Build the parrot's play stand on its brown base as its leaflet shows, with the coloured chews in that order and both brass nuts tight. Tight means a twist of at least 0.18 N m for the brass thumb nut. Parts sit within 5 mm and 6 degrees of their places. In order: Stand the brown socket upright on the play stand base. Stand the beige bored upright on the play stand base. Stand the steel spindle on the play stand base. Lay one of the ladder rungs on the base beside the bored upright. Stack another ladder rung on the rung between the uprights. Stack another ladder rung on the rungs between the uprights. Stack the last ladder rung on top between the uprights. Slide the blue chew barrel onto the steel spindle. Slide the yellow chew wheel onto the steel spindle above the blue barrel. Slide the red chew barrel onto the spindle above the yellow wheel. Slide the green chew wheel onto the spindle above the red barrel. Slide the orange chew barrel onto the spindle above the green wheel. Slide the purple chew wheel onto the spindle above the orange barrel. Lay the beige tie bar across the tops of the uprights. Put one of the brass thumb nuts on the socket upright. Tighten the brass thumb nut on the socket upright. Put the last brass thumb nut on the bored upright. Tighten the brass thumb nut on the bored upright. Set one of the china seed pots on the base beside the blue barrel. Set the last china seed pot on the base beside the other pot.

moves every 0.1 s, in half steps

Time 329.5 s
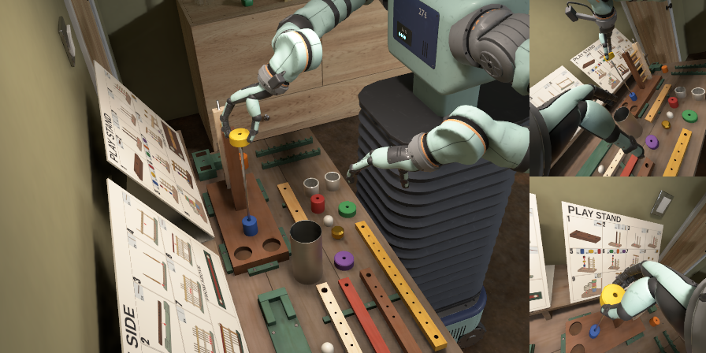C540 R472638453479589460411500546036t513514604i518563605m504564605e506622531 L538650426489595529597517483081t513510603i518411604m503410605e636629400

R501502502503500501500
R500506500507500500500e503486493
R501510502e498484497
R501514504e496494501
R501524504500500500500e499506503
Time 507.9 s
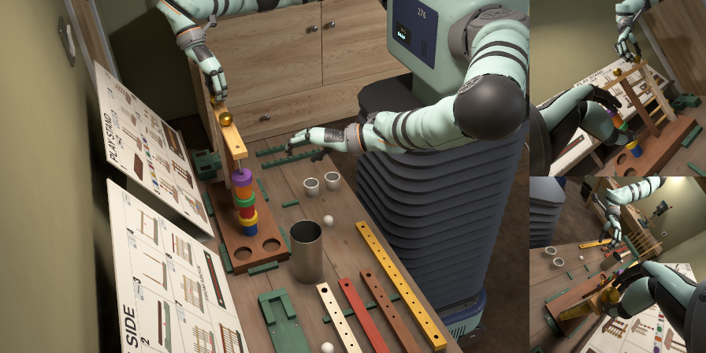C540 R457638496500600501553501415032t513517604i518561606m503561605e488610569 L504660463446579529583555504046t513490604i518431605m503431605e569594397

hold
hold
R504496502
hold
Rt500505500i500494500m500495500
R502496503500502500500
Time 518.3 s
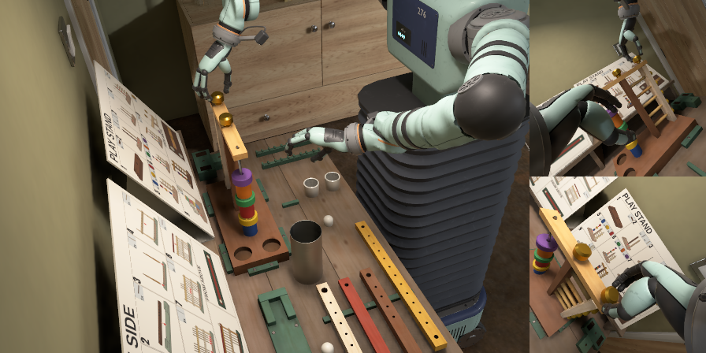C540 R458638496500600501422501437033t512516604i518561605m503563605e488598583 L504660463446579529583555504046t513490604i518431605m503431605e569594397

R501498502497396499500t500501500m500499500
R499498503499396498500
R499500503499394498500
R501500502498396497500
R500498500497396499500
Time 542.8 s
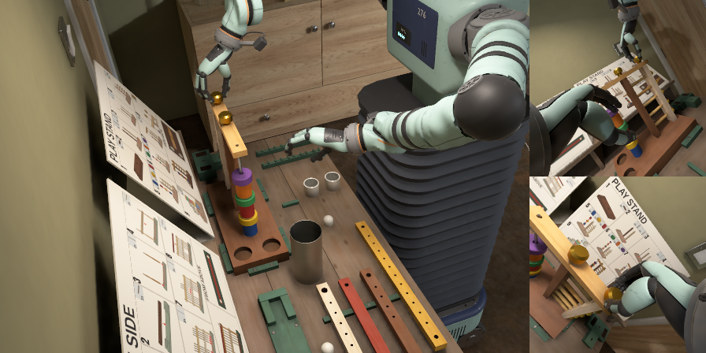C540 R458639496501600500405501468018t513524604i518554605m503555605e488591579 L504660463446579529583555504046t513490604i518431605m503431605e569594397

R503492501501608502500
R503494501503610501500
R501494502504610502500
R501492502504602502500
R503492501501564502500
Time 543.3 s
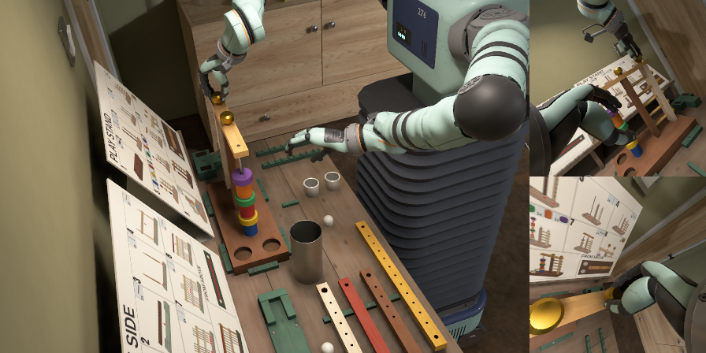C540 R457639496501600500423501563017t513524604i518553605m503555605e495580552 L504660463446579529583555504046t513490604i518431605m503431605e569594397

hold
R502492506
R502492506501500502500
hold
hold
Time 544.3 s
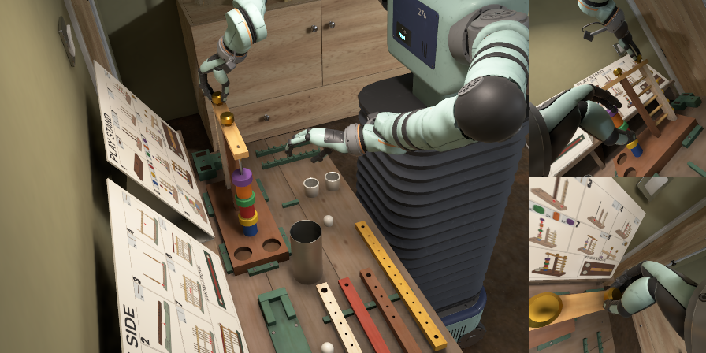C540 R458639496501600500409501542022t514521604i518555605m503556605e493581559 L504660463446579529583555504046t513490604i518431605m503431605e568594397

R502494506498390501500t499498500i500502500m500503500
R502496506498390501500t499496500i500506500m500504500
R502496503497390499500t499496500i500506500
R502498503499390498500t499496500i500505499
R501498504498390501500t499499500i500501500
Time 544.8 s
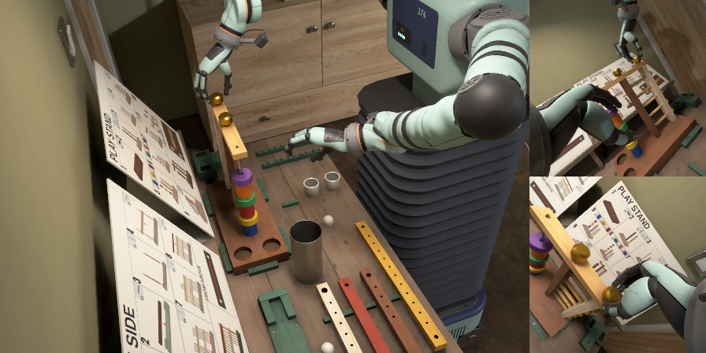C540 R458639496501600501418501443032t513517604i518562605m503561605e488595583 L504660463446579529583555504046t513490604i518431605m503431605e569594397

R499498503497390499500m501500500
R499498503497390499500t500501500
R499498503497390499500
R498498501499392498500
R502498499499390498500
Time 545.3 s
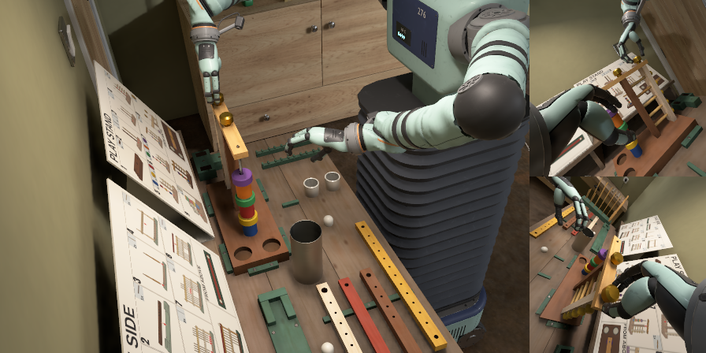C540 R457639497500600501507501400032t513517604i518562606m504561606e487607582 L504660463446579529583555504046t513490604i518431605m503431605e569594397

R504498499499398498500
R504498499497436499500
hold
hold
hold
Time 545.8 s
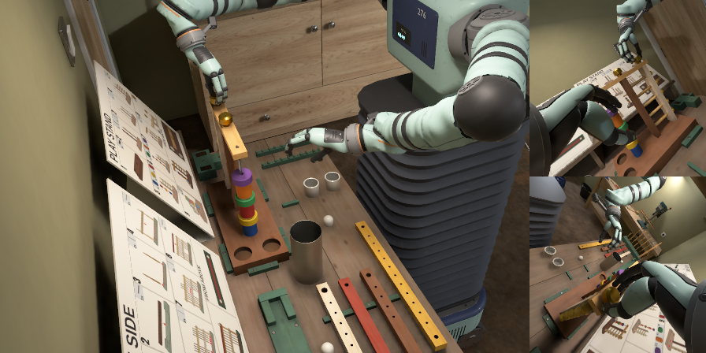C540 R457639496500600499553500415032t513517604i518562606m504561606e487608570 L504660463446579529583555504046t513490604i518431605m503431605e569594397

hold
hold
hold
hold
R501496502t500503500i500496500m500497500
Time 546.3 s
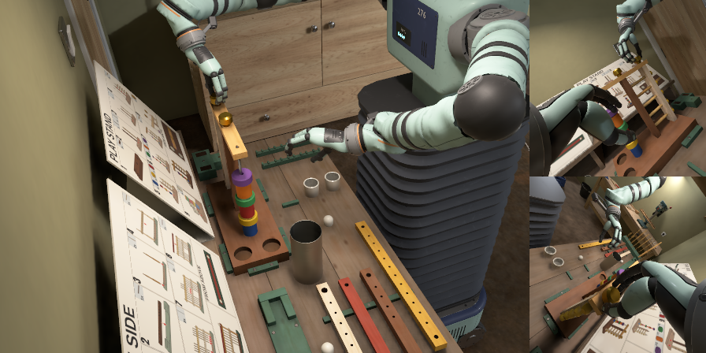C540 R457639496500600500553500415032t513517604i518562606m504561606e487608570 L504660463446579529583555504046t513490604i518431605m503431605e569594397

R499496503503502501500t500505500i500494500m500494500
R501496502503504501500i500494500
R502498503500512500500t500504500i500499500m500495500
R502498503500548500500t500503499i500497499m500499499
R502496503500588500500t501509498i500493498m500497498
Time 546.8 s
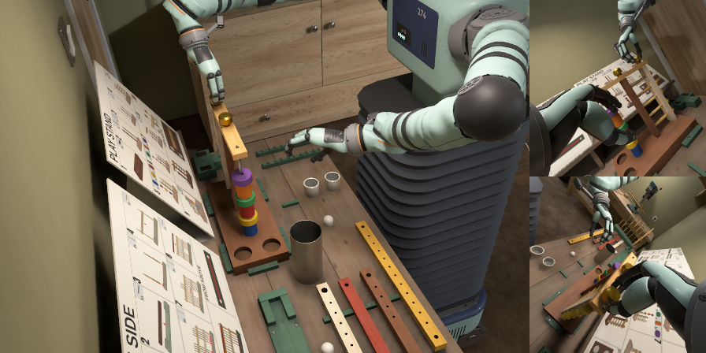C540 R457639496500600502529502404023t512521604i518557605m504556605e487608574 L504660463446579529583555504046t513490604i518431605m503431605e569594397

R505494504500606500500t501514496i499489497m500496498
R507494503498608501500t502515496m500495498
R506494501498608501500t502515496i499489497m500494498
R506492501498608501500m500494498
R504492499498608501500
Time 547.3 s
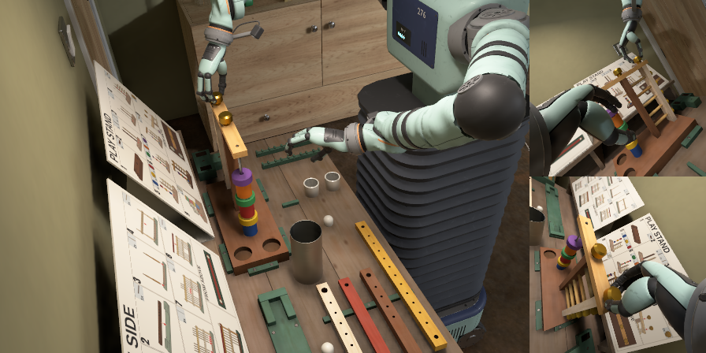C540 R458639497501600501433502425019t512523604i518555605m503556605e488598587 L504660463446579529583555504046t513490604i518431605m503431605e569594397

R503492498498608501500
R502492499499610503500
R503494501501610502500
R503494501501608502500
R503494501504608502500
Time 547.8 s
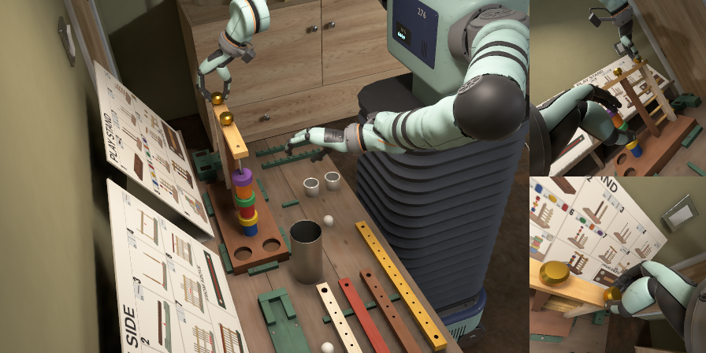C540 R458639496502600499402502519019t512523604i518554605m503555605e490584569 L504660463446579529583555504046t513490604i518431605m503431605e569594397

R503494501504608502500
R501492502503600501500
R501492502501564502500
hold
R503492505
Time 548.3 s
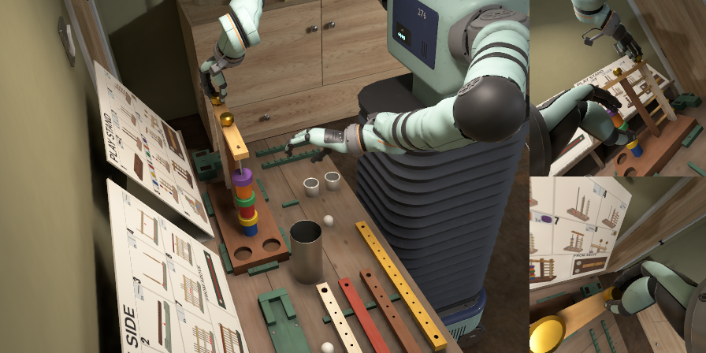C540 R457639496500600499429501570018t512524604i518554605m503555605e497578549 L504660463446579529583555504046t513490604i518431605m503431605e568594397

hold
hold
hold
R501494502500498500500t503511497i500493498m500496499
R502494503500490500500t501504499i500497499m500499500
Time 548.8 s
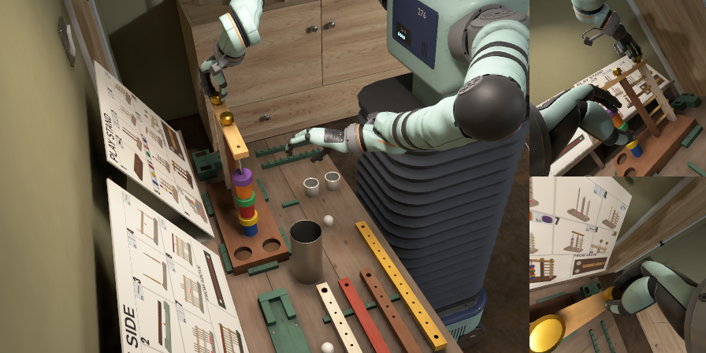C540 R457639496500600499428501570018t512524604i518554605m503555605e497578549 L504660463446579529583555504046t513490604i518431605m503431605e569594397

R503496505500454500500t500499500i500501500m500501500
R502496506500418500500t499499500
R502494506497400499500t499499500i500501500m500502500
R502494506497396499500t499498500i500502500m500503500
R501496504498396501500t499497500i500504500m500504500
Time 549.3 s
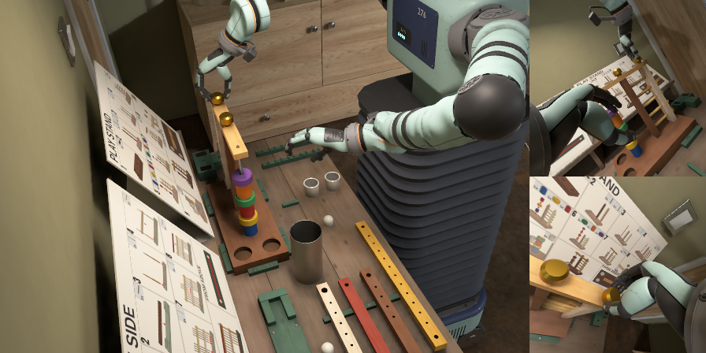C540 R457639496501600500400501495026t513520604i518558605m503558605e490584569 L504660463446579529583555504046t513490604i518431605m503431605e569594397

R502496503498396501500
R502496503499396498500
R502498503499396498500
R499498503497396499500
R499498503497402499500
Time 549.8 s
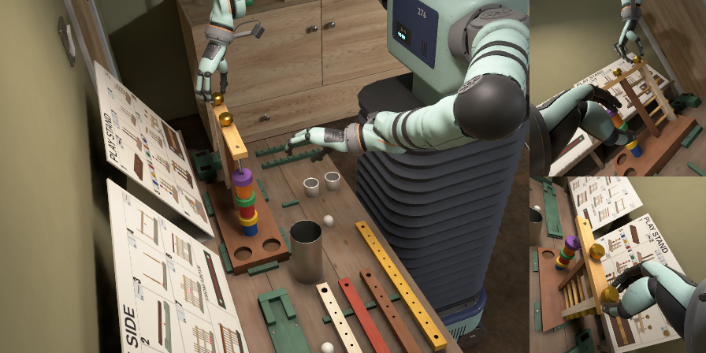C540 R457638496500600502448502415030t512518604i518561605m503561605e488598587 L504660463446579529583555504046t513490604i518431605m503431605e569594397

R501498502497438499500
hold
hold
Ri500501500m500501500
hold
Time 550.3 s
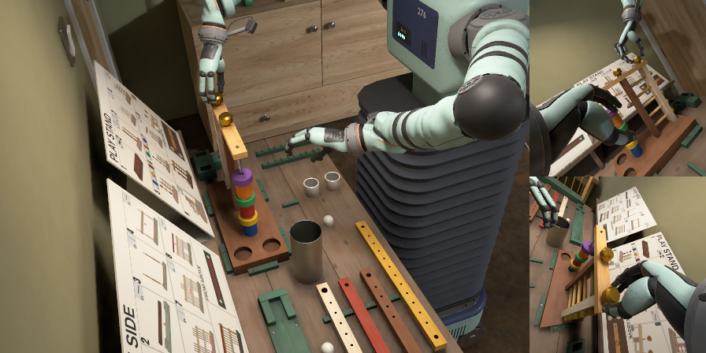C540 R458638496500600501464501407031t512518604i518561605m503561605e488601587 L504660463446579529583555504046t513490604i518431605m503431605e569594397

Rt500499500
hold
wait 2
R501498502498502501500t501503500i500497500m500497500
R502498503498504501500t501505500i500495500m500495500
R502498503498504501500i500495500m500495500
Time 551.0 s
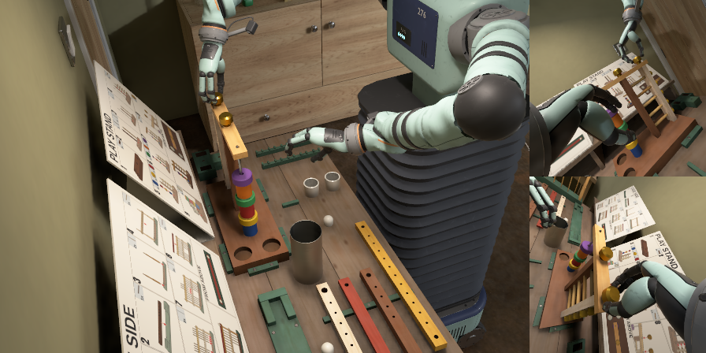C540 R457639496500600500462500408026t513520604i518559606m503558605e488602588 L504660463446579529583555504046t513490604i518431605m503431605e569594397

R501498502500510500500t500504500i500499500m500495500
R503498501500540500500t500502500i499498500m500499500
R504496499501572502500t500508498i499494498m500498499
R506496501501586502500t501513496i499489497m500497498
R504494499500588500500t502514496i500489497m500496498
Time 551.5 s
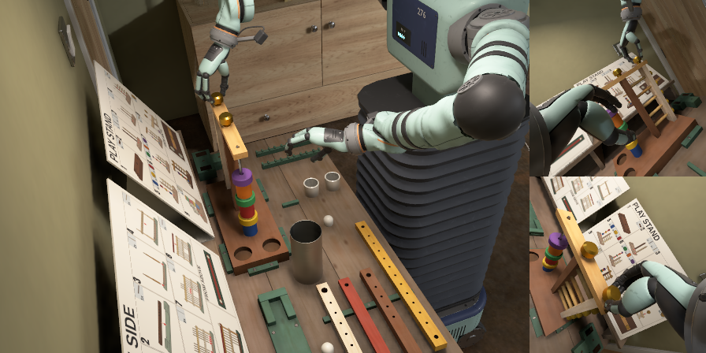C540 R457639497500600501425500434020t512523604i518557605m503556605e488595585 L504660463446579529583555504046t513490604i518431605m503431605e569594397

R503492498500588500500t503514496i500489497m501495498
R503494501501584502500
R503492501499552503500
R504492502501518502500m500496499
Rt502511497i499491497m500497499
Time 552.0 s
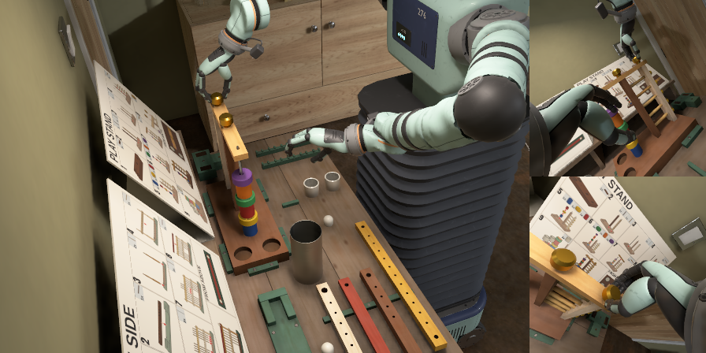C540 R458639496500600500401500485018t512524604i518556605m504554604e489587574 L504660463446579529583555504046t513490604i518431605m503431605e569594397

R501494504500500500500t502508498i499493498m500498500
R502494503
Rt501505499i499495499m500499500
R504494502500498500500t500501500i500499500
R501494502500480500500t500499500i500501500m500501500
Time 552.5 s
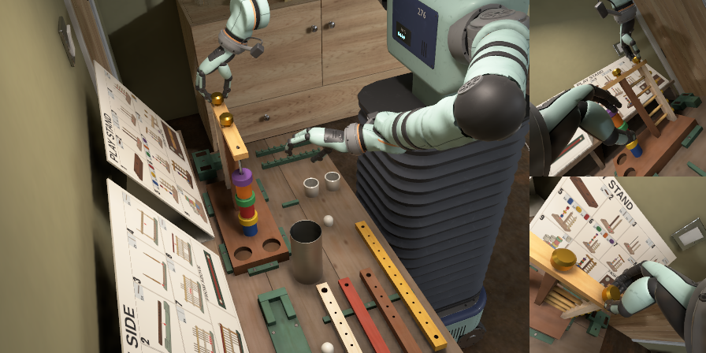C540 R458639496500600500402500482021t512523604i518557605m504555605e489587574 L504660463446579529583555504046t513490604i518431605m503431605e569594397

R502496503500444500500t500499500i500501500
R502496506499412498500t500499500i500501500m500502500
R500496507497400499500t500498500i500502500m500503500
R499498506498408501500t500497499i500503499m500504499
R499502503498434501500
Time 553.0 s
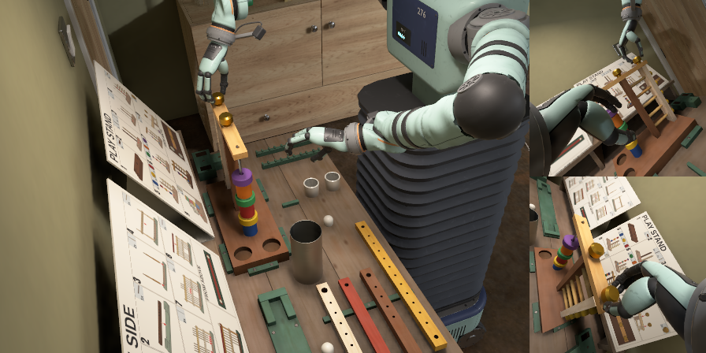C540 R457639497500600501442501418028t512519604i518561605m504559605e488597587 L504660464446579529583555504046t513490604i518431605m503431605e569594397

R501506502497456499500
R503506501497464499500t500499500m500502500
R503504501500472500500t500499501i500500501m500502501
R502502503500486500500t500499501
Ri500500501
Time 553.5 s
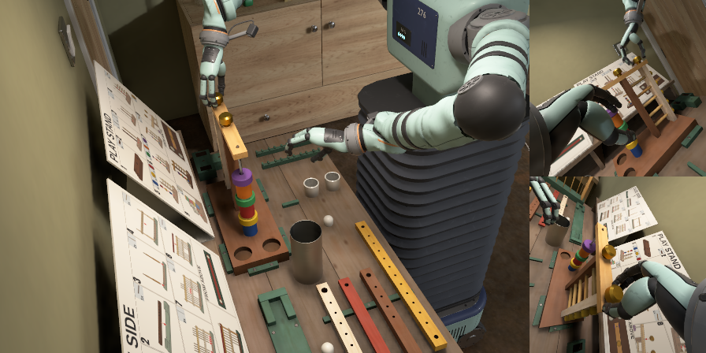C540 R457641497500600500464500407032t512517604i518562605m504562605e488603588 L504660463446579529583555504046t513490604i518431605m503431605e569594397

Rt501499500
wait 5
R503498501
hold
hold
R501498502500502500500t500501500i499497499m500498500
R501498502500504500500t500507500i499491499m500493500
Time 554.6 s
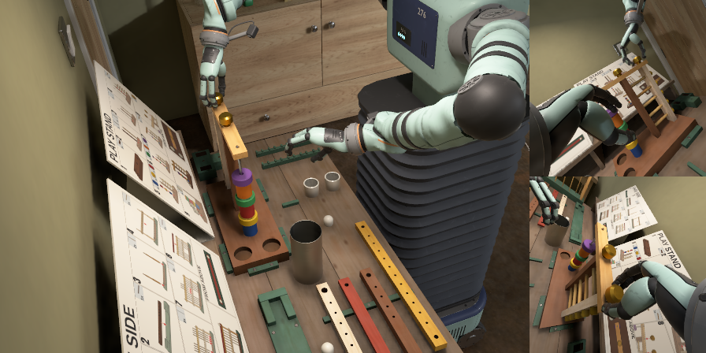C540 R457641496500600500463500407031t513517604i518560605m504561605e488603588 L504660463446579529583555504046t513490604i518431605m503431605e569594397

R504496502500504500500t500511500i500487500m500488500
R504496502500504500500t500511500m500489500
R501496502500504500500t500508500i501500500m500495500
R501498502500504500500t500504499i499494498m500499499
R502498503500504500500t502519492i498483493m500494496
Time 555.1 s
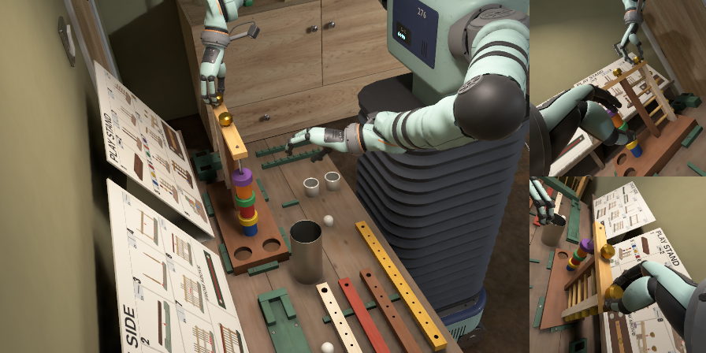C540 R458641496500600500459500409014t513526605i518553606m503551606e488602588 L504660463446579529583555504046t513490604i518431605m503431605e569594397

R502496503500506500500t503525488i498478490m500491495
Ri499480491
R502494503500506500500t503524489i497479491m501490496
R504494502500518500500i494484493m501488495
R506494501500528500500i493487495
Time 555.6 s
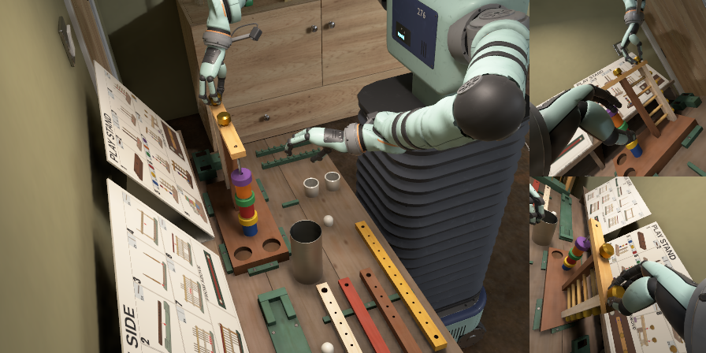C540 R458641496500600500449500414007t511529603i518547604m502552605e488601588 L504660463446579529583555504046t513490604i518431605m503431605e569594397

R504494502500532500500t505523489i496484493m502486494
R504494502502532499500t504525488i501485493m502484492
R504494502502534499500t502522489i501488495m501485493
R502494503500534500500t502524487i499484491m501486494
R502494503500534500500t502524487i498483491m503485494
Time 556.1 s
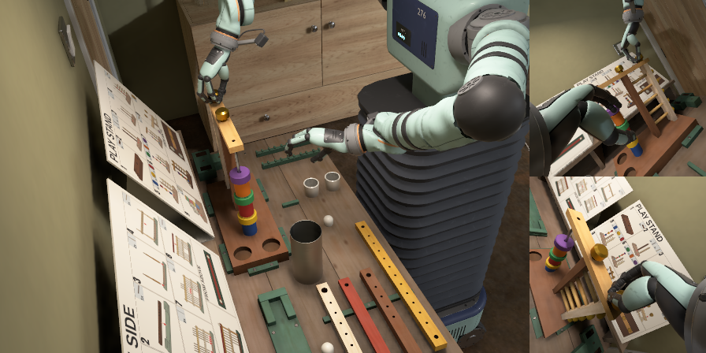C540 R458641496500600500425500434000t515535601i518541603m501550605e488597586 L504660463446579529583555504046t513490604i518431605m503431605e569594397

R502494503502530499500t502521489i498485492m503486494
R503494505502518499500t501518492i499487494m502487495
Rt500513495i499490496m501488496
R502496503500502500500t500510497i500493497m501490496
Rt500507498i501495498m501491496
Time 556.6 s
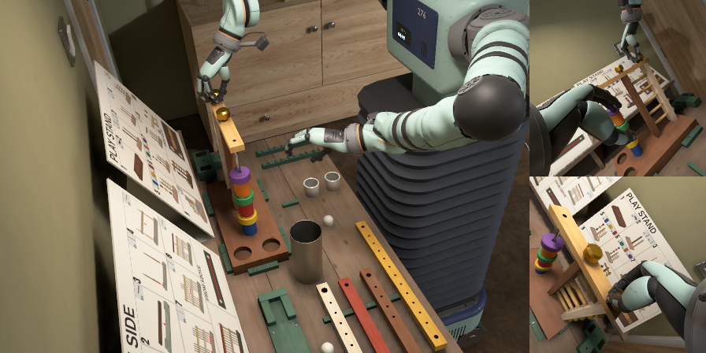C540 R458641496500600500418500443000t515532603i517541604m503550606e488595584 L504660463446579529583555504046t513490604i518431605m503431605e569594397

R503496505t499505499i501498499m501493497
Rt499503499i500499500m501495498
R502498503500496500500t499502500i500499500m500498500
Rt500500499i499500500m500501500
R501498504501496497500t500499500i500501500m499501500
R501498504501494497500i500502499m500502499
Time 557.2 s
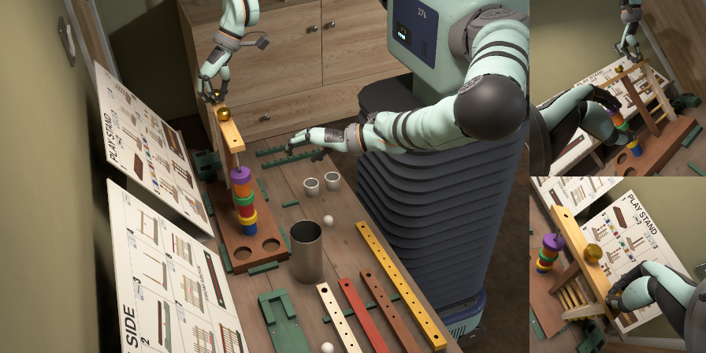C540 R458641496500600500419500442003t515531603i517542604m503551607e488595584 L504660463446579529583555504046t513490604i518431605m503431605e569594397

R501496502500494500500t499498500i500502500m500502500
R501496502498496501500t499494500i499508500m500506499
R502498503500496500500t498486500i500515501m500510499
R502498503500490500500t497482500i501517501m501509499
R501496502500468500500t498490501i501514501m501505500
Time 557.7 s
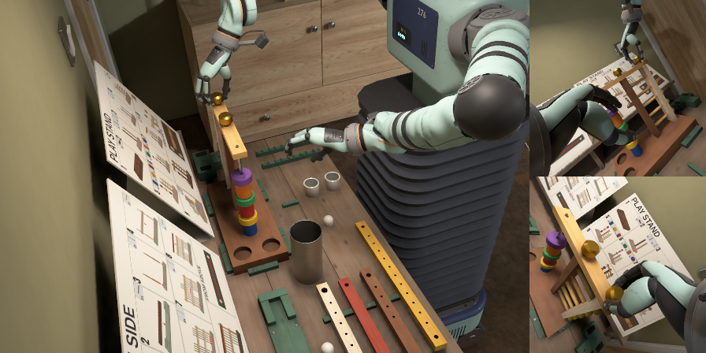C540 R458641496500600500423501436027t513519604i517556605m503561605e488596585 L504660463446579529583555504046t513490604i518431605m503431605e569594397

R501496502500444500500t499498501
R501496504498434501500i500502500
R501498504497436499500i500499500
R501498502499460498500
R503496501500486500500
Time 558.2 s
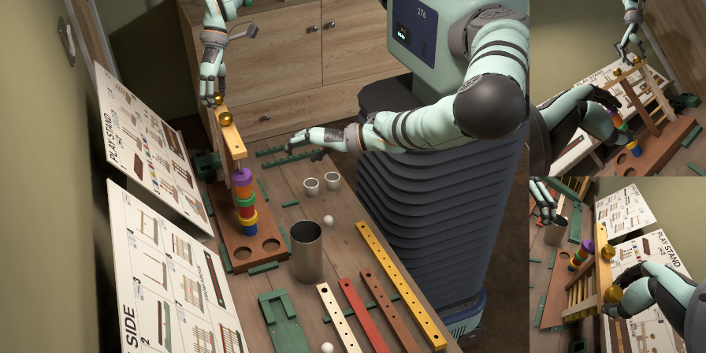C540 R457641496501600500463500407033t513516605i517562605m503563606e488602588 L504660463446579529583555504046t513490604i518431605m503431605e569594397

hold
hold
hold
hold
R501498504500502500500t500504500i500497500m500496500
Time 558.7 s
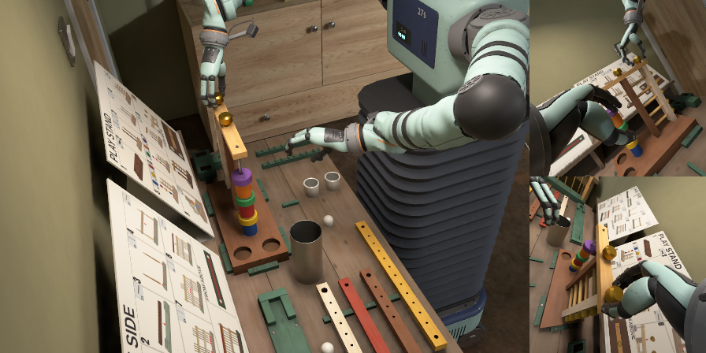C540 R458641496500600500464500407033t513517605i517562605m503562606e488602588 L504660463446579529583555504046t513490604i518431605m503431605e569594397

R502498506500506500500t500509500i500492500m500491500
Rt500513500i500488500m500487500
R504496502501504502500t500505499i500495500m500496499
R503496501501506502500t501510497i500494498m500497498
Rt503523490i499485494m500494496
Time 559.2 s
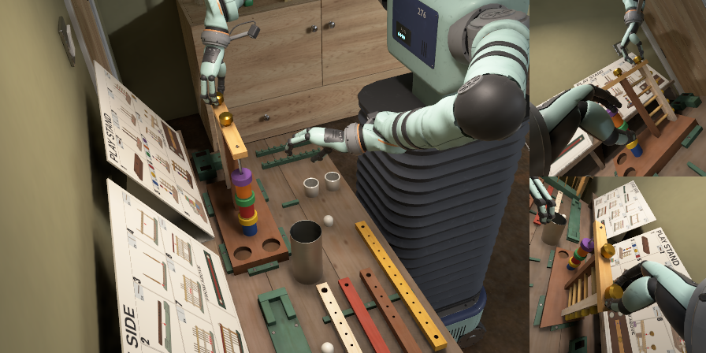C540 R458641497500600501459501409013t513527604i518554605m503552604e488602588 L504660463446579529583555504046t513490604i518431605m503431605e569594397

R501496502497504499500t505534481i499477489m501489495
R502496503498506501500t505533481i499476488
Rt505532482i499475488m501489495
R504494502502506499500
R503494501502518499500m500488495
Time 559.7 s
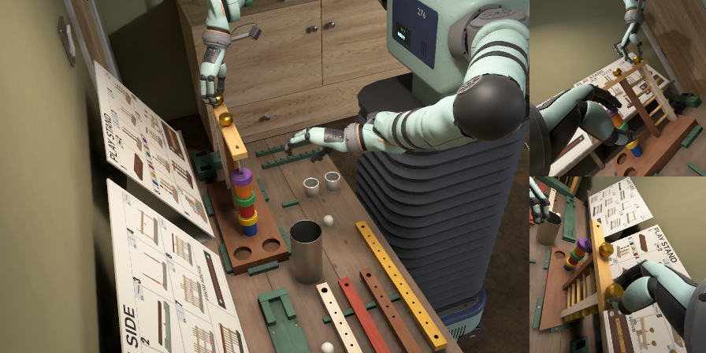C540 R457641497500600500454499411009t513530603i518553605m504551604e488601589 L504660463446579529583555504046t513490604i518431605m503431605e569594397

R503494501502528499500
R504496502502532499500
R504496502502532499500
R504496502502534499500
R504496502502534499500
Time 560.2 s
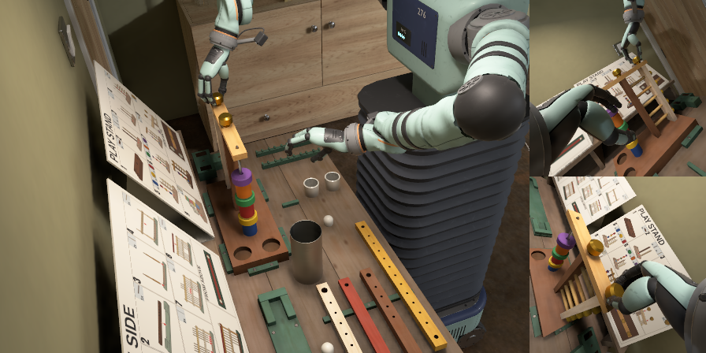C540 R458641497499600499429499430009t513530603i518553605m504551604e488597587 L504660463446579529583555504046t513490604i518431605m503431605e569594397

R504494502502532499500
R504494502502530499500
R504494502502520499500
hold
hold
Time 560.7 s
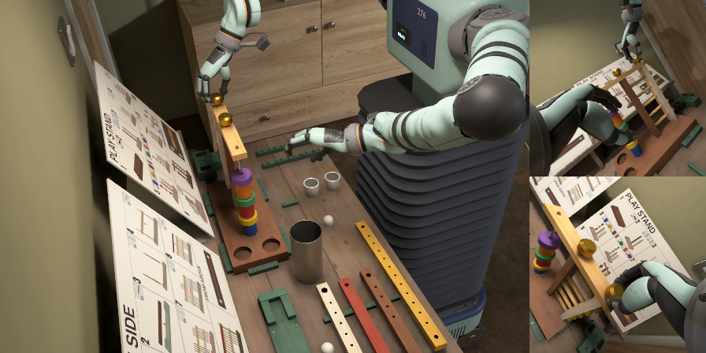C540 R458641496499600500417499444009t513530603i518553605m504551604e488594584 L504660463446579529583555504046t513490604i518431605m503431605e569594397

hold
hold
R501496502501498497500t503517493i499486495m500494497
R501496502501496497500t499500500i500499500m500499500
R502496503502496499500t500499500i500501500m500501500
R502496503502496499500t500499500i500501500m500502500
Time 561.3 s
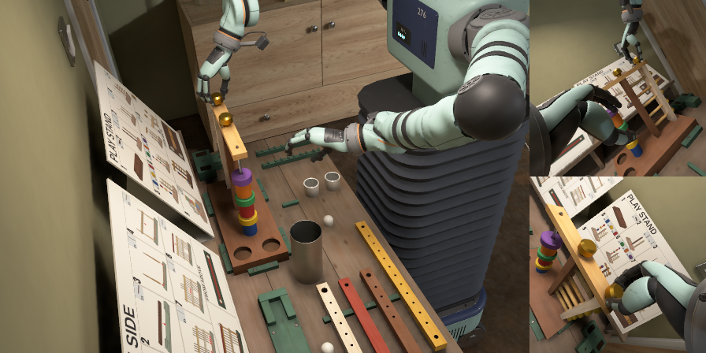C540 R458641496499600500419499441014t512527604i518555605m504552604e488595584 L504660463446579529583555504046t513490604i518431605m503431605e569594397

R503496501502494499500t500500499i500502500m500502500
R503496501t500499500i500502500m500503500
R501496502500496500500t500491501i500508500m500508501
R502496503500490500500t500488501m500508501
R502498503500468500500i499504500
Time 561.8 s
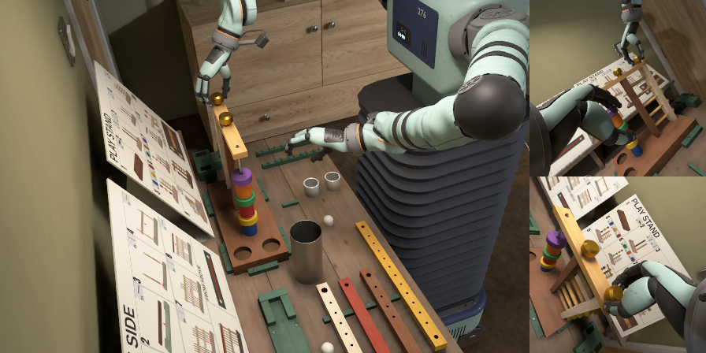C540 R458641496500600501423500437028t512520604i518562605m504560605e488595585 L504660463446579529583555504046t513490604i518431605m503431605e569594397

R501498502499444498500t500496500
R501498502499434498500
R502496503498436501500
R501496502498460501500
hold
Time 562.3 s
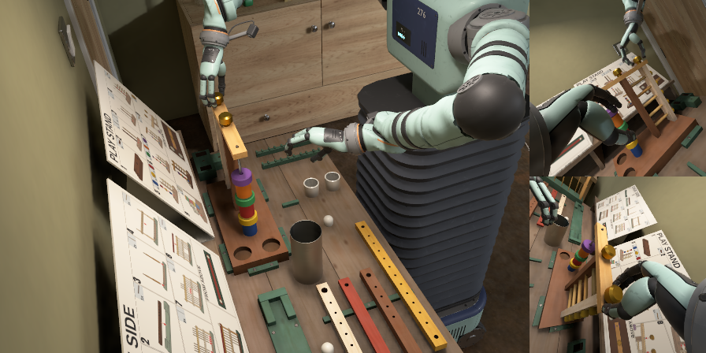C540 R457641496500600500463500407033t512516604i517562605m504562605e488602588 L504660463446579529583555504046t513490604i518431605m503431605e569594397

R503498501500498500500
hold
hold
hold
R503498505500502500500t500506500i500495500m500494500
R504496507500504500500t500511500i500489500m500489500
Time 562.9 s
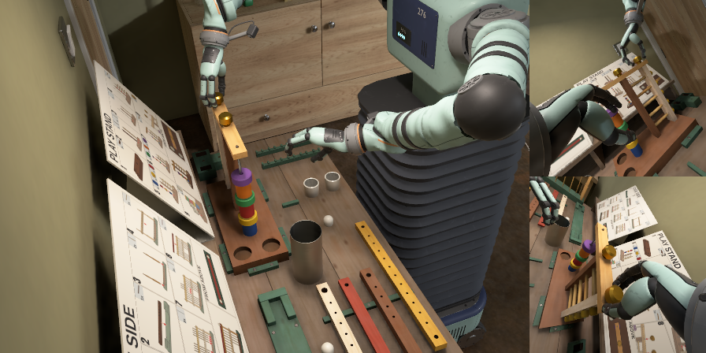C540 R458641497500600500463500407031t512517604i517561605m504561605e488602588 L504660463446579529583555504046t513490604i518431605m503431605e569594397

R505496504502504499500t500512500i500488500m500488500
R504498502500504500500t500509500i500494500m500494500
R501498502500504500500t500498500i500499499
R501496502500504500500t502512495i500490496m500495497
R501496502500506500500t504527488i499480492m500490495
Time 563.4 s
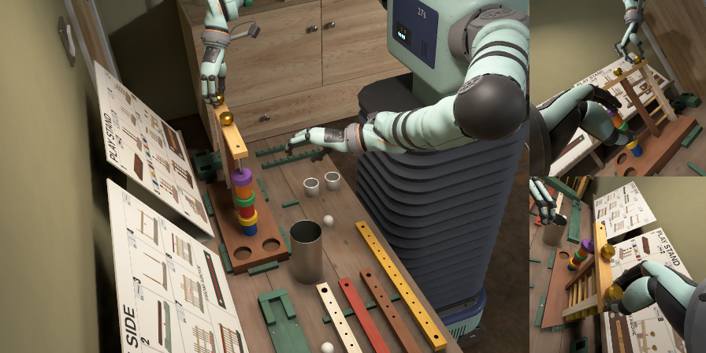C540 R458641497500600500459501409014t512526604i518552605m504551606e488601588 L504660463446579529583555504046t513490604i518431605m503431605e569594397

R502496503500506500500t506536480i499475488m500487493
R504494502501504502500t505533481i499475488
R504494502501506502500i499474487m501488494
R504494502500516500500t505531483
R502494503502528499500t504528485i499475488m502490495
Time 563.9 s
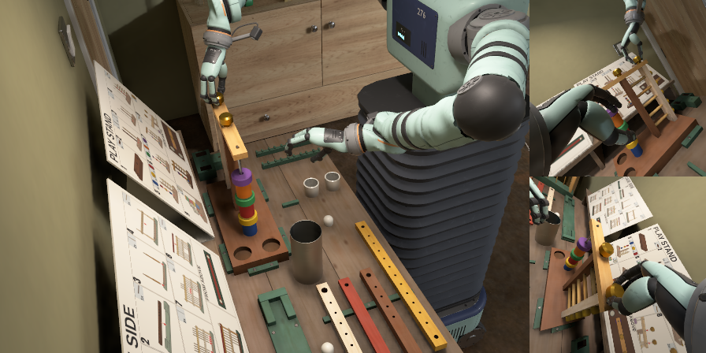C540 R458641497500600500454500411008t513530602i518552605m502549604e488601589 L504660463446579529583555504046t513490604i518431605m503431605e569594397

R502494503502534499500t503523490i498479491m502493497
R504494502502534499500t504527487i498477489m501491496
R504494502502532499500t504530484i498474487m501490495
R504494502502532499500t504531483i498473487
R504494502502534499500m502489495
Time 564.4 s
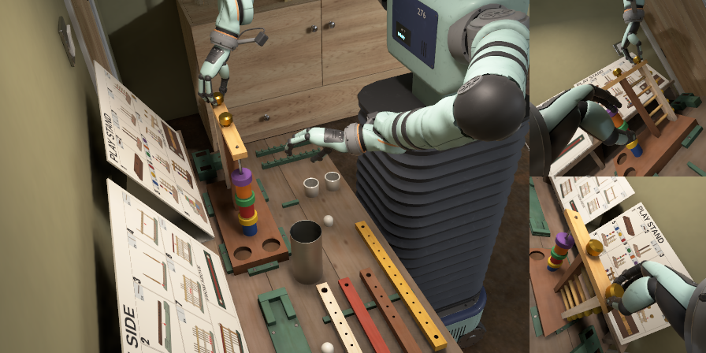C540 R458641497500600499427500432008t512530603i519552605m503549604e488596587 L504660463446579529583555504046t513490604i518431605m503431605e569594397

R504494502502532499500
R504494502502518499500t506531483
R504496502502506499500i496473486
hold
hold
